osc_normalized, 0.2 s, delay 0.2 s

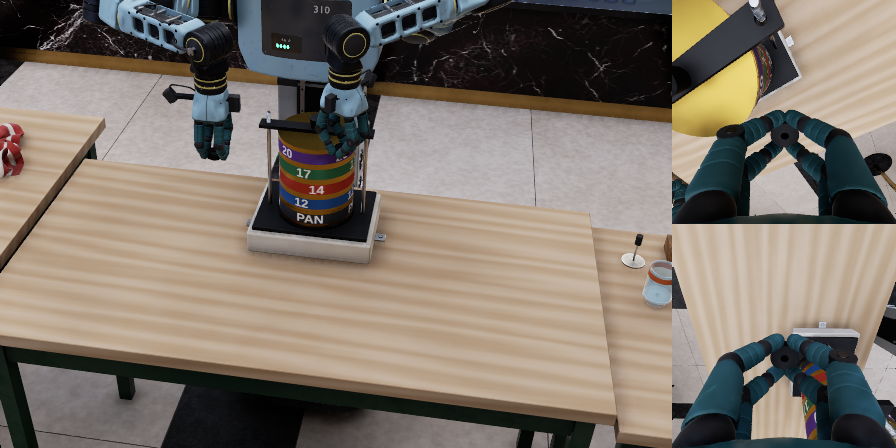R 477 -105 254, 1 0 -100, -100 -4 -1, 2, tips 19 -7 130, 19 11 130, -19 6 131, -19 -6 130. L 450 138 279, 1 0 -100, 48 87 0, 0, tips 19 8 130, 19 -6 130, -19 -8 130, -19 9 130. Base. Camera 1892 354 1145, -80 -12 -58, -17 98 3

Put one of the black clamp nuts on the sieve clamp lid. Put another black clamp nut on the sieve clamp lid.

[-0.154, 0.100, 0.126, -0.007, 0.002, 0.228, 1.00, 0.000, 0.000, 0.000, 0.000, 0.000, 0.000, 0.000, 0.000, 0.000, 0.000, 0.000, 0.000, -0.148, 0.057, 0.049, 0.002, 0.001, 0.162, 1.00, 0.000, 0.000, 0.000, 0.000, 0.000, 0.000, 0.000, 0.000, 0.000, 0.000, 0.000, 0.000, 0.000, 0.000, 0.000]
